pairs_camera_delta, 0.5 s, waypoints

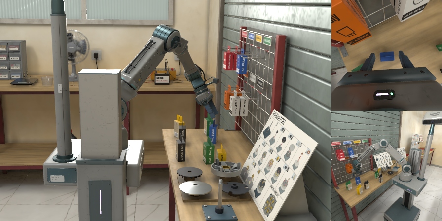R 237 18 2122, 47 88 7, -29 23 -93, 68. Base. Camera 674, 1 -97 -24

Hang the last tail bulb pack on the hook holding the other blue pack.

position x=+0 y=+43 z=+12 rotation rx=-0.6 ry=-0.2 rz=-0.6 | base forward=+0 left=+0 turn_left=+0.0
